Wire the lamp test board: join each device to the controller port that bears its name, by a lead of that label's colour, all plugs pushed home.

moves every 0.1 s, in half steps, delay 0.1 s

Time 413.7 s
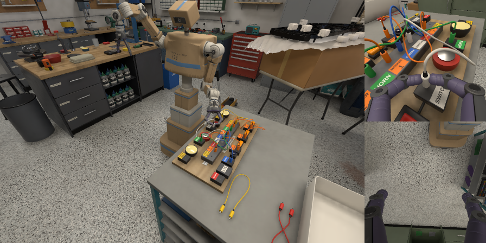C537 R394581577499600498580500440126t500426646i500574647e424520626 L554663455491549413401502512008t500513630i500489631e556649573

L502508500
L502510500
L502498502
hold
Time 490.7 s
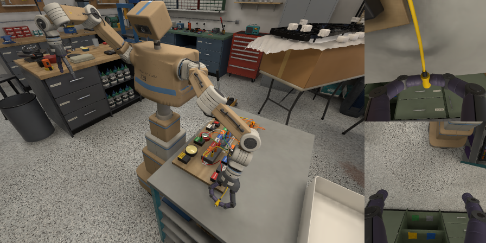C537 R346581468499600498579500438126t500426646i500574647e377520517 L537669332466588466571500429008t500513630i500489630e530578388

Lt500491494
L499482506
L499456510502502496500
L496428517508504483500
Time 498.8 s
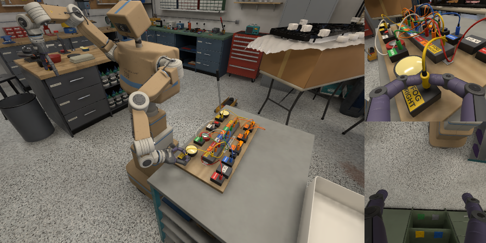C537 R317581479499600498579500438126t500426646i500574647e348519528 L509664394584538539540507409008t500512629i500489630e452596413

L502496502t500481485i500527481
Lt500480484i500529479
hold
hold
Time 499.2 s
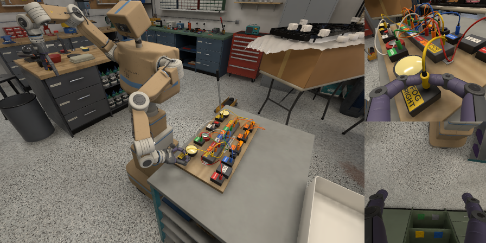C537 R318581479499600498579500438126t500426646i500574647e348520528 L509664394584538539540507409007t500512629i500488630e452596413

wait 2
Li500528480
L500500504t500484488i500524485
L500502504t500486490i500521488
L502506504t500487491i500519490
L502510504t500486490i500521488
L502512504t500484488i500524485
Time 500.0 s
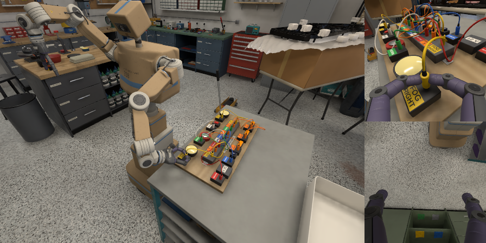C537 R317581479499600498579500438126t500426646i500574647e348519528 L509664394584537539540507409007t500512629i500488630e452597413

L502512504t500482486i500526482
L502512504t500480484i500529479
L502514504
L502516504
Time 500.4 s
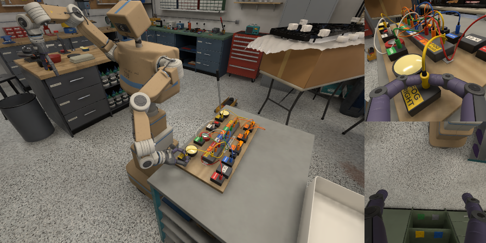C537 R317581479499600498579500438126t500426646i500574647e348519528 L509665394584537539540506409007t500512629i500488630e453597413

L502520504t500481486i500530477
L502522504
L504498500500500502500
L502498502
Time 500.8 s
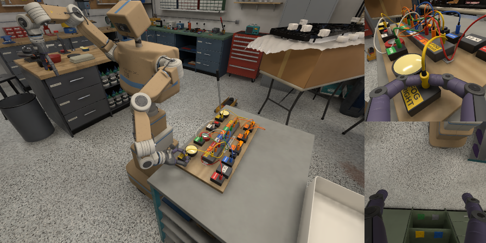C537 R317581480499600498579500438126t500426646i500574647e348520527 L509666394584537539540506409007t500512629i500488630e454597413

hold
hold
hold
hold
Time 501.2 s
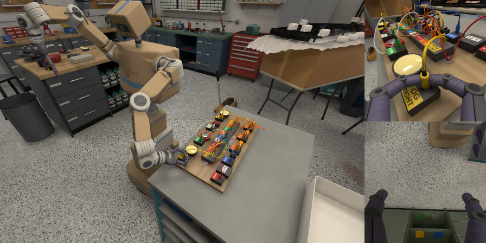C537 R317581479499600498579500438126t500426646i500574647e348520528 L509666394584537539540506409007t500512629i500488630e453597413

L502498502
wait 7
Lt500482487i500529478
L502498504t500491494i500516491
L500500504t500501500i500501500
Lt500502500i500498500
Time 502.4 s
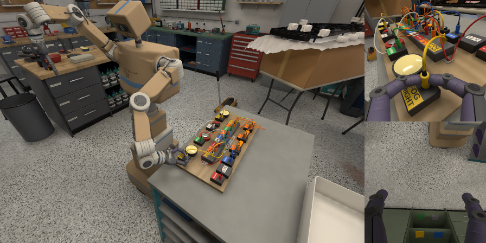C537 R317581479499600498579500438126t500426646i500574647e348519528 L509665394584537539540506409008t500512629i500488630e453597413

L502502504t500504500i500496500
Lt500509501i500491500
Lt500510501i500490500
L502496504t500505500i500494500
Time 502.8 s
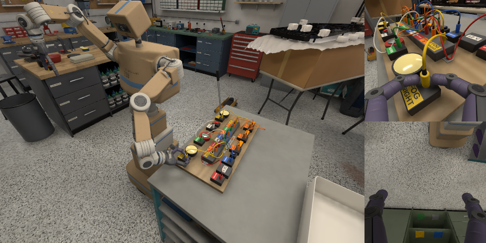C537 R318581479499600498579500438126t500426646i500574647e348519528 L509666394584538539540507409025t500521630i500480631e453597413

Li500498500
hold
Lt500499500
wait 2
L498496502
L496496502
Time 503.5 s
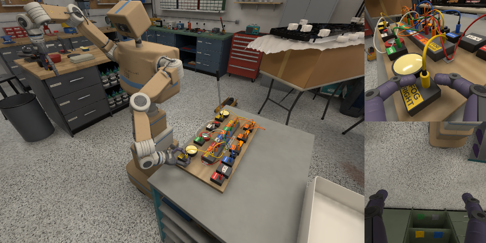C537 R318581479499600498579500438126t500426646i500574647e348519528 L509666394584538539540507409027t500522630i500478631e453597413

L488486497
L475474491
L460456484
L452436481
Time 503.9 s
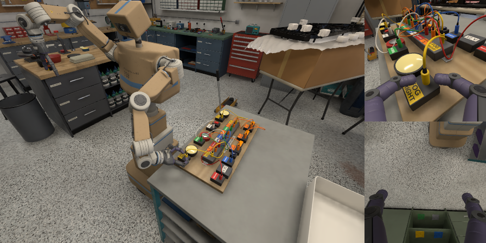C537 R318581479499600498579500438126t500426646i500574647e348519528 L506664393584538539540507409027t500522630i500478631e453595413

L456416482
L471402491
L488394497
L496392502
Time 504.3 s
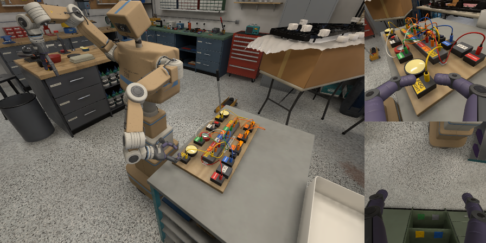C537 R318581479499600498579500438126t500426646i500574647e348519528 L497648389584538539540506409027t500522630i500478631e449583412

L495392509
L486398518e486436520
L469404529
L454418543
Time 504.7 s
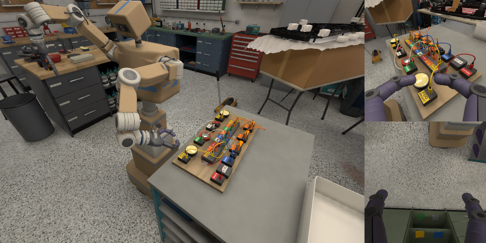C537 R318581479499600498579500438126t500426646i500574647e348519528 L495627390584538539540506408027t500522630i500478631e444569417

L443430552
L437440557
L445452550
L458462539
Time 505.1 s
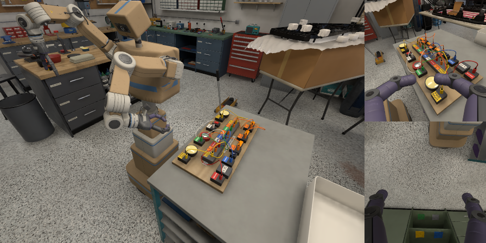C537 R317581479499600498579500438126t500426646i500574647e348519528 L483612399584538539539506408027t500522630i500478631e439555427

L476478525
L491490511
hold
hold
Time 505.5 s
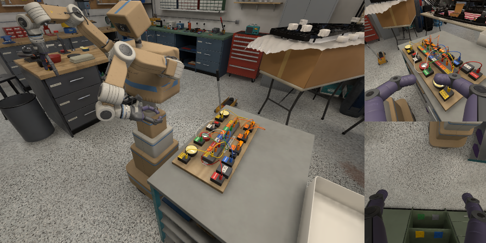C537 R317581479499600498579500438126t500426646i500574647e348519528 L477607404584538539540506408027t500522630i500478631e439548431

hold
hold
hold
L504500502
hold
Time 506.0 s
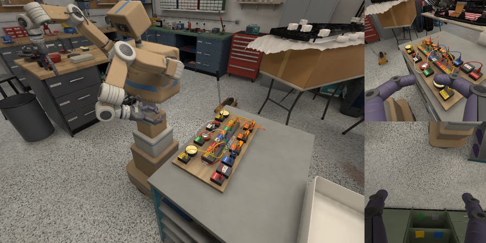C537 R317581479499600498579500438126t500426646i500574647e348519528 L477607404584538540540507409027t500522630i500478631e439548430

hold
hold
Le513500485
Le518498480
Le520498478
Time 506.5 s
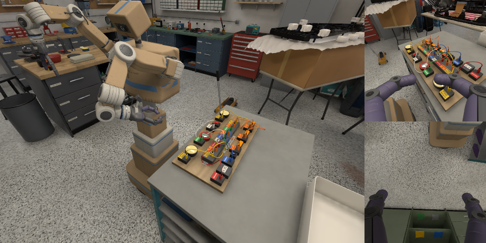C537 R317581479499600498579500438126t500426646i500574647e348520528 L477607404584537540540507409027t500522630i500478631e440548430

hold
hold
hold
hold
B497500500
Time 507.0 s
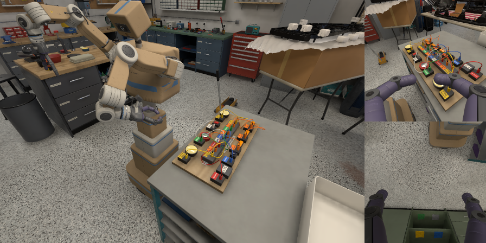C537 R317581479499600498579500438126t500426646i500574647e348519528 L477607404584538539540506409027t500522630i500478631e441548428

B489500500
B480500500
B470499500
B462499500
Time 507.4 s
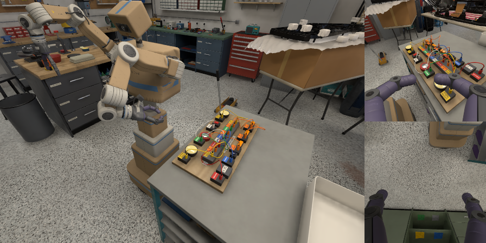C537 R320581482499600499579500438126t500426646i500574647e351519531 L479607407584537540540507409027t500522630i500478631e444548431

B453499501
B447499501
B440499501
B434499500
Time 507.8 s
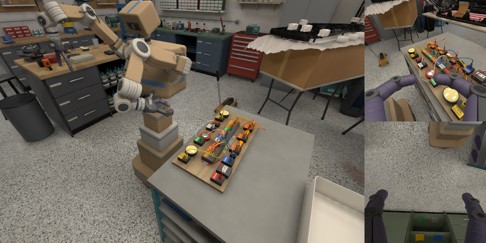C537 R331581497499600498579500438126t500426646i500574647e361519546 L490607422584538540540506409027t500522630i500478631e455548446

B432499500
B427499501
B426499501
B428499501
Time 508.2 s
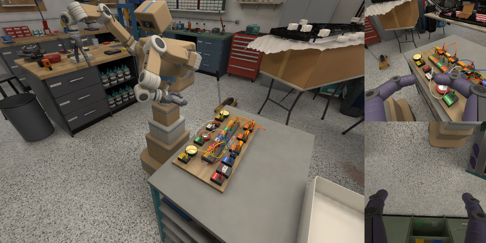C537 R348581519499600498579500438126t500426646i500574647e379519568 L507607444584537540541507409027t500522630i500478631e472548468

B428499500
B429499500
B434499501
B440499501
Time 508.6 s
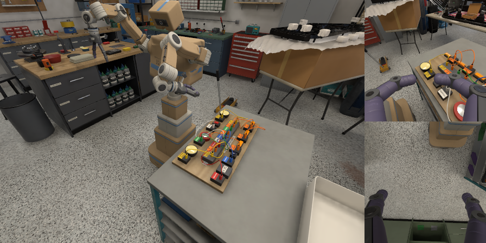C537 R366581543499600498579500439126t500426646i500574647e397520591 L526607468584537540541507409027t500522630i500478631e491548492

B445499501
B452499500
B460499500
L502498502 B468500500
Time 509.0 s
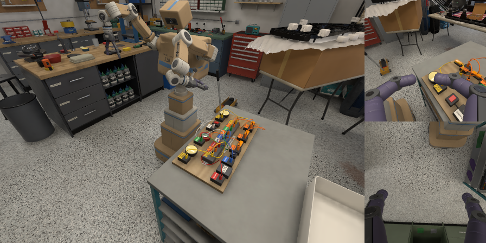C537 R380581561499600498579500439126t500426646i500574647e411520609 L540607487584538540541507409027t500522630i500478631e505548510

B477500500
B487500500
hold
hold
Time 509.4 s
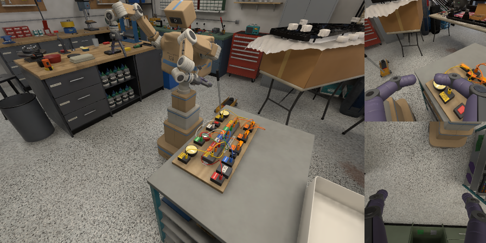C537 R387581570499600498579500439126t500426646i500574647e417520617 L547607496584538540541506409027t500522630i500478631e511548518

hold
hold
hold
hold
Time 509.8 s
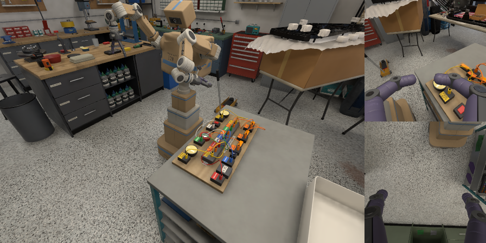C537 R386581569499600498579500439126t500426646i500574647e417520618 L546607495584537540541507409027t500522630i500478631e511548519

hold
hold
L514520495t500499499i500502499
L523544486498500502500t500494497i500510495
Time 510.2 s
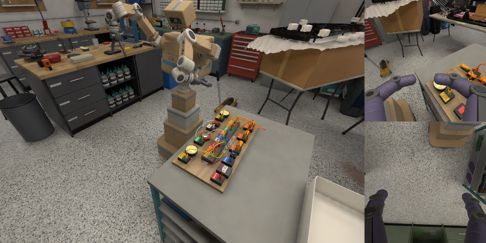C537 R386581569499600498579500439126t500426646i500574647e417520618 L546607495584537540541507409027t500522630i500478631e511548519

L534564476496500502500t500497499i500505498
L537576470494500503500t500492497i500512495
L541584468492500503500t500500501i500501501
L543588467492500505500t500503502i500495503
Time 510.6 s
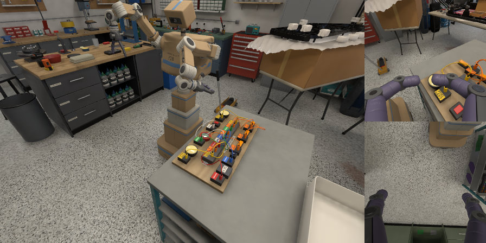C537 R386581569499600498579500439126t500426646i500574647e417519618 L553622490583539540541505409011t500515627i500488627e510563512

L543590469492500505500
L539590470492500505500e532570463
R502498504 L535588472492502505500i500498501e539570464
L530586477492502505500e539566470
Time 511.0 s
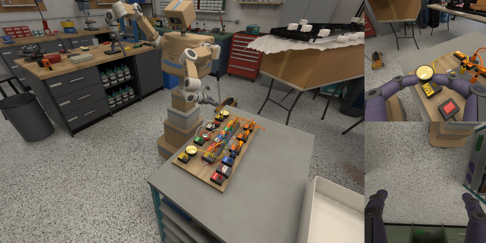C537 R386581569499600498579500439126t500426646i500574647e417519618 L560639483582543539542502409022t500520630i500482630e514574507

L521570486e534552478
L510552495e525538487
L504528500
hold
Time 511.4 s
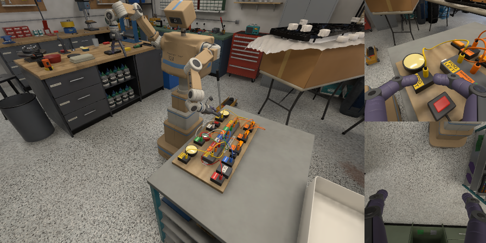C537 R386581569499600498579500439126t500426646i500574647e417519618 L564654479581545537542500409023t500520630i500481630e521585502

hold
hold
hold
hold
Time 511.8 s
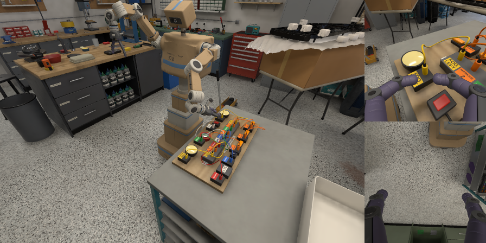C537 R386581569499600498579500439126t500426646i500574647e417519618 L564656479581545537541500409023t500520630i500481630e521586502

L501494506
hold
L500496504
hold
hold
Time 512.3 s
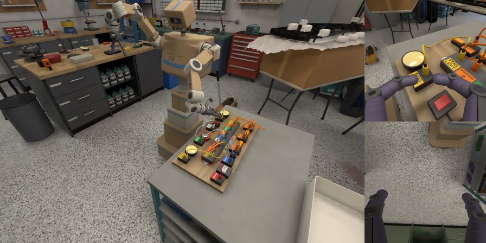C537 R386581569499600498579500439126t500426646i500574647e417519618 L564655479581546537541500409023t500520630i500481630e520586503

L509504507
L517510512
L524516514
L526518515
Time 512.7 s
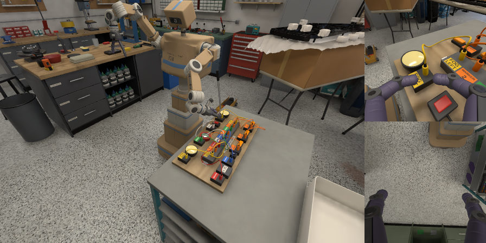C537 R386581569499600498579500439126t500426646i500574647e417519618 L566657480581545537541500409023t500520630i500481630e520587503

L528520517
L530520517
L530518515
L526516515
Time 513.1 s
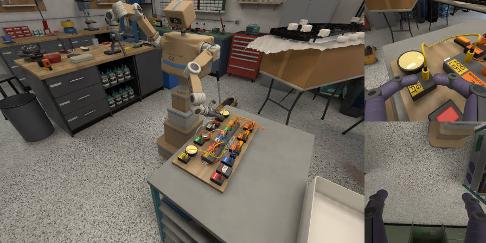C537 R386581569499600498579500439126t500426646i500574647e417519618 L571661483581545537541500409023t500520630i500481630e519592505

L520512514
L517508510
hold
L504498504
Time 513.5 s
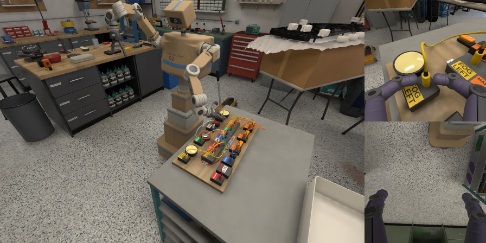C537 R386581569499600498579500439126t500426646i500574647e417519618 L575665485581545537541500409023t500520630i500481630e519595506

hold
hold
Lt500494500i500505500
hold
Li500505500
